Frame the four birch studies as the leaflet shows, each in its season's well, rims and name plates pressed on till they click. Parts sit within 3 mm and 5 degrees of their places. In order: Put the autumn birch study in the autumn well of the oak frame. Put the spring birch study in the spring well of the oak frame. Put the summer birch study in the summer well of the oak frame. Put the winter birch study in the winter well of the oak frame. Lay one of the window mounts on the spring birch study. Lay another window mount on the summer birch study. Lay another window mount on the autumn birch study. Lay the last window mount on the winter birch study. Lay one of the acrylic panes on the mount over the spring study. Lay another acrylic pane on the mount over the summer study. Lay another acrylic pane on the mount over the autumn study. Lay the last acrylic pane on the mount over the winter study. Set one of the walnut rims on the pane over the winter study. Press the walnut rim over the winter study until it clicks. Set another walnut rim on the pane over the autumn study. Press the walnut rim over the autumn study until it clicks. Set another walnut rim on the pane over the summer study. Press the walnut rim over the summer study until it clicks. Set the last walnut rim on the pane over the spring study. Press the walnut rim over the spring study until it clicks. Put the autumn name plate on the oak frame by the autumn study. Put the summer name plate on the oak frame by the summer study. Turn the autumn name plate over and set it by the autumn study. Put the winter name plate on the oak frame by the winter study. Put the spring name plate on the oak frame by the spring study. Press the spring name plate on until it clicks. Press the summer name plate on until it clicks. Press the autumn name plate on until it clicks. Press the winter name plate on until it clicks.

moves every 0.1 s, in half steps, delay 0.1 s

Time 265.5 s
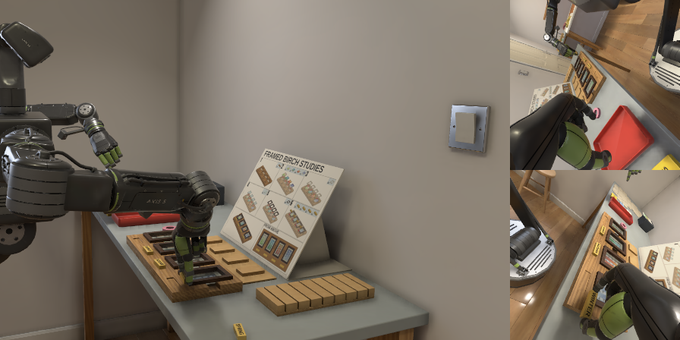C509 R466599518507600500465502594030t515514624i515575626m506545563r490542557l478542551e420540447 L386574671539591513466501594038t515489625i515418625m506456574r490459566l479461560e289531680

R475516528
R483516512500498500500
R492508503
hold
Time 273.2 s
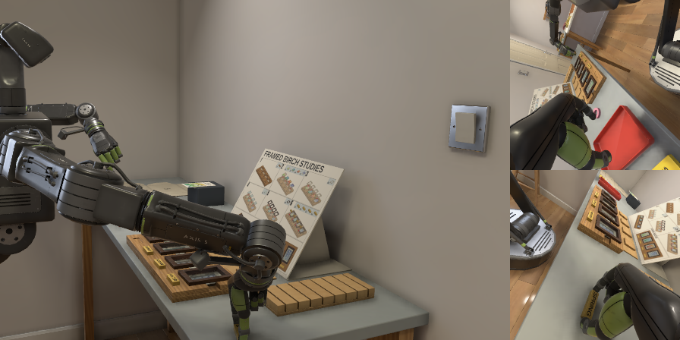C509 R497610477501600502479498598029t515515624i514576626m506544567r490540560l479540554e435545457 L386574671539591513466501594038t515489625i515418625m506456574r490459566l479461560e289531680

R494458513
R484456528501498498500
R470472552501496498500m500501498r500501499l500501499
R457488575500496500500
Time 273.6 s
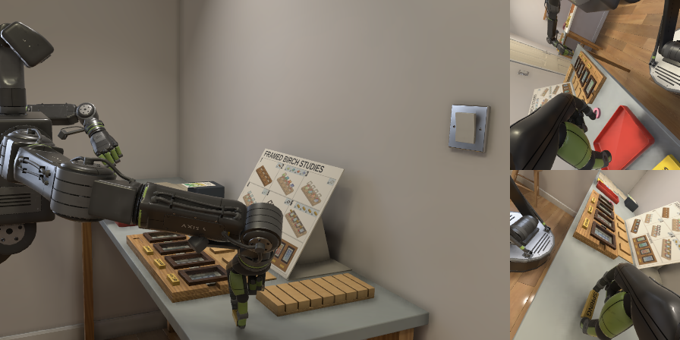C509 R495602479501600502479498598029t515515624i514576626m506544564r490541557l478541552e431542454 L386574671539591513466501594038t515489625i515418625m506456574r490459566l479461560e289531680

R449496587500496500500
R447496592501496498500i502491498r499501499
R446496594501494498500
R445496596501494498500
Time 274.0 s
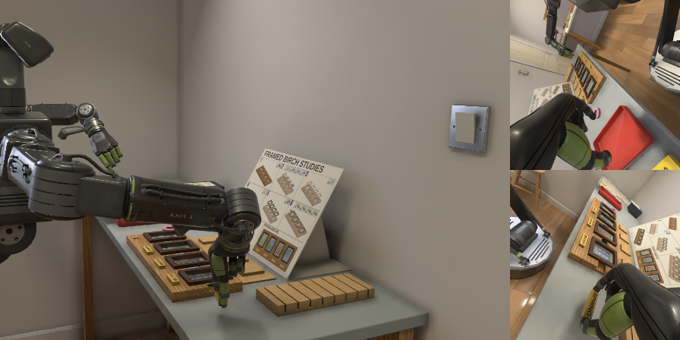C509 R485601497502600502476499597030t515515624i515576626m506545563r490542557l478541551e425541450 L386574671539591513466501594038t515489625i515418625m506456574r490459566l479461560e289531680

R447496596501496498500
R448496595501496498500
R445496596501494498500
R446496594501494498500
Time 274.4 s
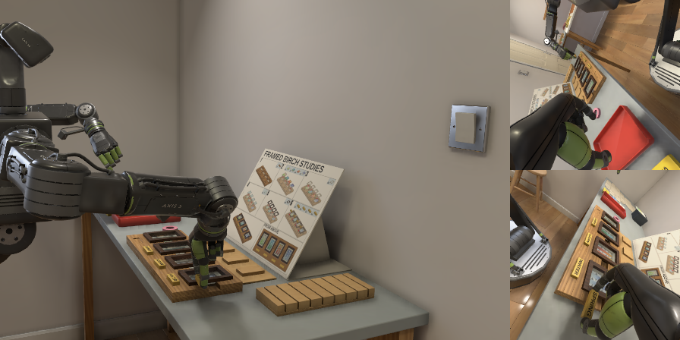C509 R473600518504600501472500596030t515515624i516576625m506545563r489542556l478542551e425541450 L386574671539591513466501594038t515489625i515418625m506456574r490459566l479461560e289531680

R446496594501494498500e531502519
R449498593501494498500e541500526
R449496593501496498500
R446496594499496497500
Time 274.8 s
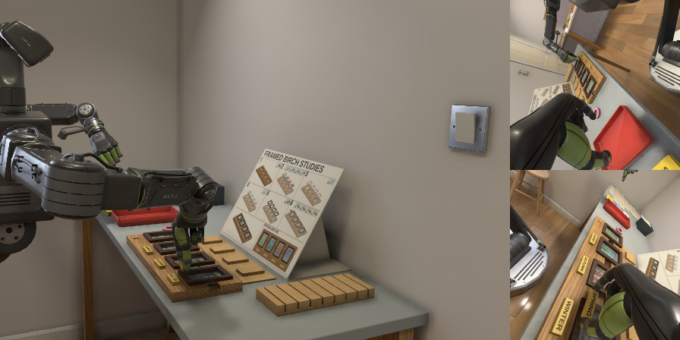C509 R462599539505600501468500595030t515515624i516576625m506545563r489542556l478542551e431541454 L386574671539591513466501594038t515489625i515418625m506456574r490459566l479461560e289531680

R446496594499494497500
R446496594501494498500
R447496592500496500500e559500571
R447496592500496500500e559498580
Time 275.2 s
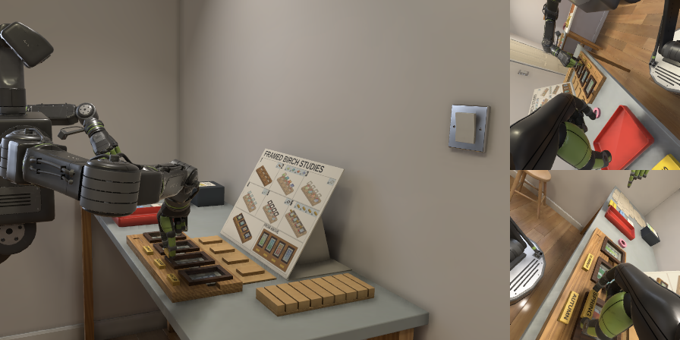C509 R450599560507600501464502593030t515515624i516576625m506545563r489542556l478542551e443543465 L386574671539591513466501594038t515489625i515418625m506456574r490459566l479461560e289531680

R448496595501494498500e558500592
R447498592501494498500e551502596
R449496588501496498500e543502599
R451496583501496498500e535498597
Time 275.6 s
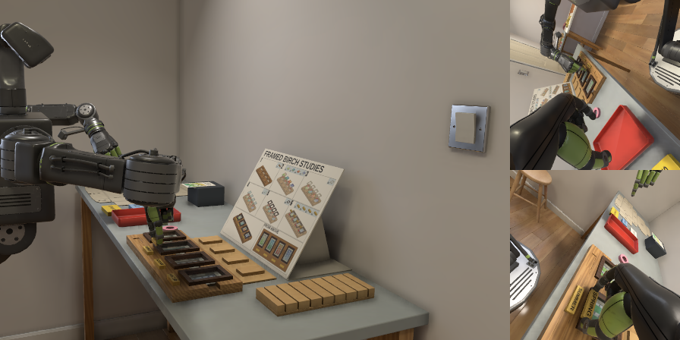C509 R438598580507600500460503592030t515515624i516576625m506545563r489542556l478542551e456543485 L386574671539591513466501594038t515489625i515418625m506456574r490459566l479461560e289531680

R454500573501496498500
R458506560
R468514538501498498500
R476518517
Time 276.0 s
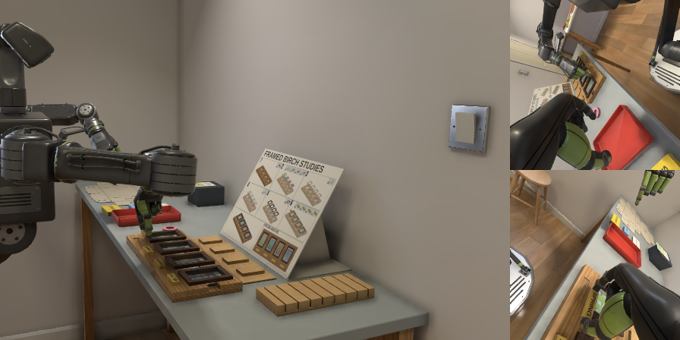C509 R428599597508600500458503590030t515515624i516576625m506545563r489542556l478542551e462543505 L386574672539591513466501594038t515489625i515418625m506456574r490459566l479461560e289531680

R488512503
hold
hold
hold
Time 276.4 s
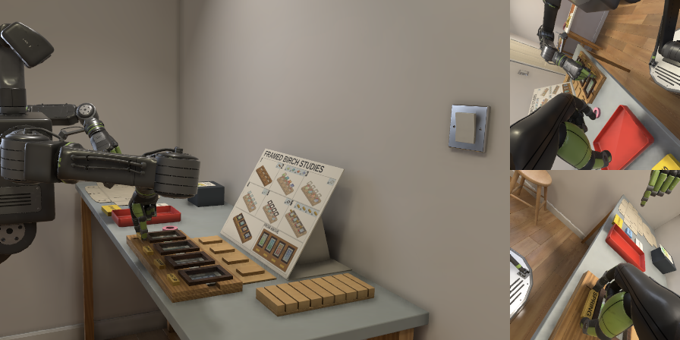C509 R425602600509600501457503590030t515515624i516576625m506545563r489542556l478542551e462545509 L386574671539591513466501594038t515489625i515418625m506456574r490459566l479461560e289531680

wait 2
R500500496
hold
R500498496
hold
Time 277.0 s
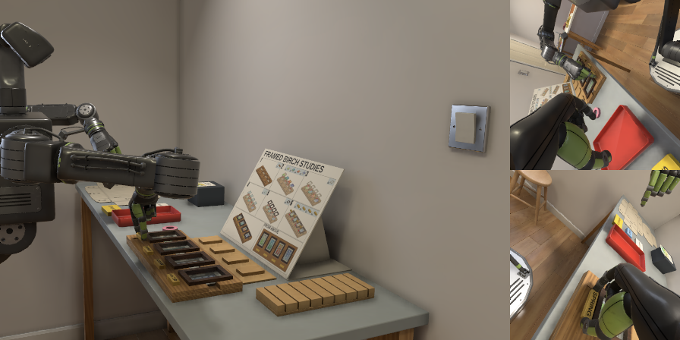C509 R424602599509600501457503590030t515515624i516576625m506545563r489542556l478542551e462545509 L386574671539591513466501594038t515489625i515418625m506456574r490459566l479461560e289531680

hold
hold
R494504504499502502500
R489510508498504504500
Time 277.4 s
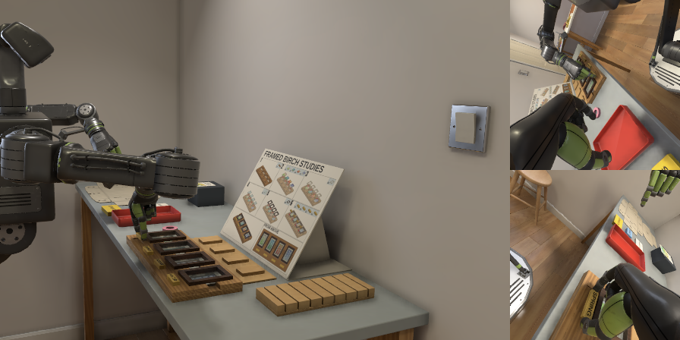C509 R424602599509600501457503590030t515515624i516576625m506545563r489542556l478542551e462545509 L386574671539591513466501594038t515489625i515418625m506456574r490459566l479461560e289531680

R488512506
R490508502502500501500
R495504497503500504500
R497504496504500506500
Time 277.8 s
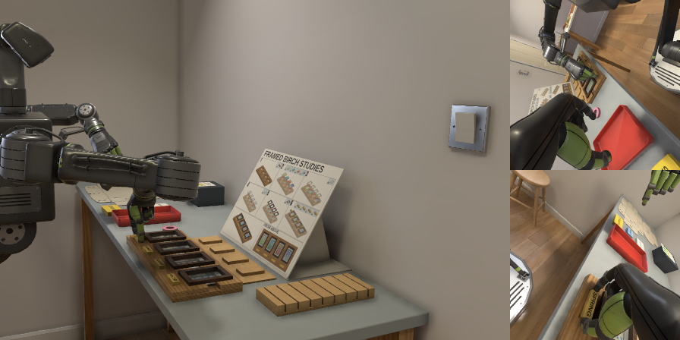C509 R422604601507600501458502591030t515515624i515575625m506545563r489542556l478542551e462547511 L386574671539591513466501594038t515489625i515418625m506456574r490459566l479461560e289531680

hold
Rt501508500i500494500
Rt500503500i500498500
Rt500499500i500501500
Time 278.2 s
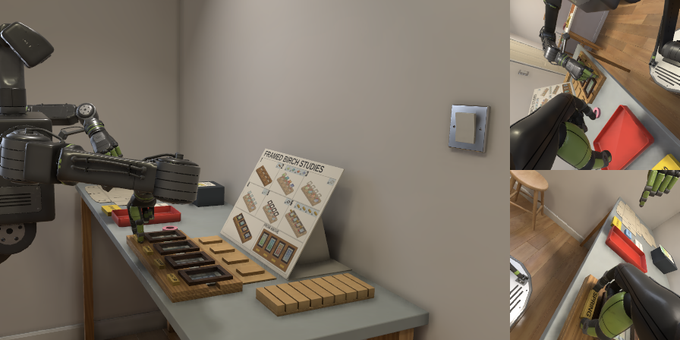C509 R422604601505600502458500591031t515514625i515575625m506545563r489542556l478542551e462548509 L386574671539591513466501594038t515489625i515418625m506456574r490459566l479461560e289531680

Rt500497500i500504500
Rt500496500i500506500
hold
R501502498500500500500
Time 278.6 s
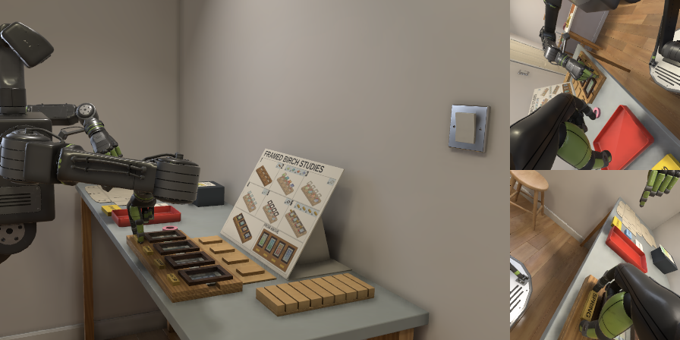C509 R422604601505600502458500591035t515511625i515577625m506545563r489542556l478542551e462548509 L386574671539591513466501594038t515489625i515418625m506456574r490459566l479461560e289531680

Ri500504500
Ri500504500
Rt500500499i501504500
hold
Rt500501500
